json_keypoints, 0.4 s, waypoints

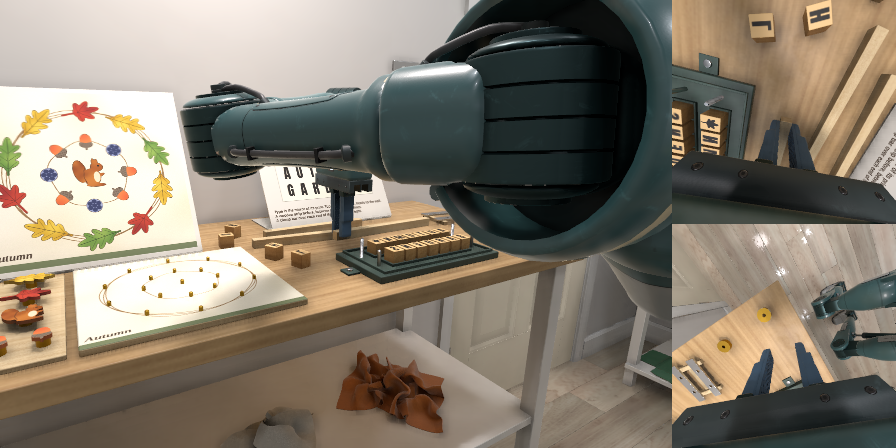R 343 -241 92, 1 -1 -100, -96 29 -1, 32. L 505 90 36, 0 1 -100, 100 4 0, 14. Base. Camera -133 480 234, 83 -49 -25, -51 -86 2
{"right": {"points": [342.4, -239.9, 212.5, 367.8, -248.8, 92.7, 318.4, -233.6, 92.3]}, "left": {"points": [505.7, 89.3, 156.3, 522.2, 90.6, 36.3, 488.5, 89.4, 36.4]}, "base": [0.0, 0.0, 0.000]}

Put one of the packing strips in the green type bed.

{"right": {"points": [342.3, -239.8, 212.6, 367.7, -248.8, 92.8, 318.2, -233.6, 92.4]}, "left": {"points": [448.2, 102.7, 180.6, 457.8, 102.0, 60.6, 437.8, 101.6, 60.6]}, "base": [0.1, 0.0, 0.000]}
